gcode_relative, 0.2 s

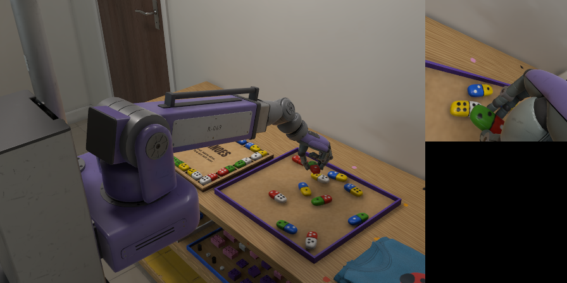R 642 25 84, 0 -1 -100, 87 -49 0, 24, tips 15 26 122, 23 66 123, 6 66 123, -8 28 65, -17 31 57. Base. Camera -310 -810 883, 50 71 -49, 80 -60 -6

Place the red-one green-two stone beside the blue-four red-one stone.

G91 G1 X3.0 Y55.5 Z-1.6 A0.0 B0.0 C10.8 S9.1
